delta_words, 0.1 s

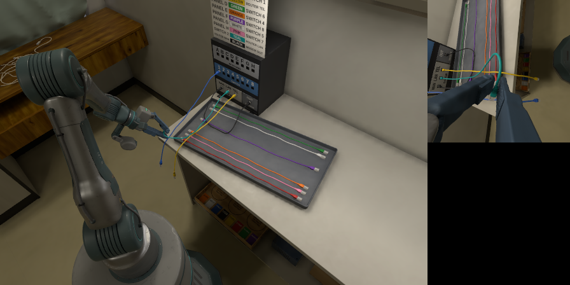R -272 820 735, 65 75 11, -64 63 -45, 10. Base. Camera 1681, -7 77 64, 100 9 0

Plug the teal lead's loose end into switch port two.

R right 13 up 28 away 18 tipaway 8 cw 12 tipleft 7 close 10 B500500500
